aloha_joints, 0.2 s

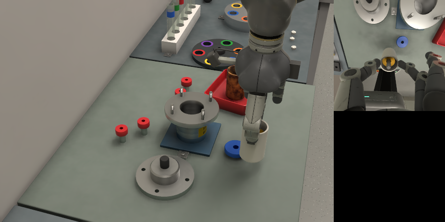R joints -16 -7 -17 134 -20 62 74, 390 -14 140, 0 0 -100, 0 -100 0, 45, tips 0 -35 175, 30 102 173, 0 32 177, -30 102 173. Torso joints 666. Camera 325 706 711, 26 -75 -61, -95 -31 -2
[-0.280, -0.129, -0.302, 2.337, -0.343, 1.084, 1.290, 0.29, 0.000, -0.035, 0.175, 0.030, 0.102, 0.173, 0.000, 0.032, 0.177, -0.030, 0.102, 0.173, 0.666]

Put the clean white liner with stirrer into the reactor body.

[-0.262, -0.095, -0.322, 2.204, -0.370, 1.209, 1.198, 0.20, 0.000, -0.012, 0.168, 0.030, 0.097, 0.175, 0.000, -0.003, 0.164, -0.030, 0.095, 0.176, 0.666]
